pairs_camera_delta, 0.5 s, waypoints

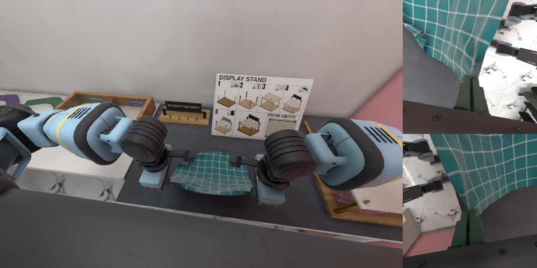R 158 172 423, 0 65 76, 14 -76 64, 2. L -110 146 446, 1 65 76, -13 75 -65, 2. Base. Head 8 50. Camera 1389, 0 -64 -77

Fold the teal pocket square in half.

R: position x=+0 y=-69 z=-91 rotation rx=-2.9 ry=-0.2 rz=+0.1 grip=+3 | L: position x=-1 y=-68 z=-89 rotation rx=-2.6 ry=-0.4 rz=+0.3 grip=+3 | base forward=+0 left=+0 turn_left=+0.0 | head pan=+0.0 tilt=-0.1
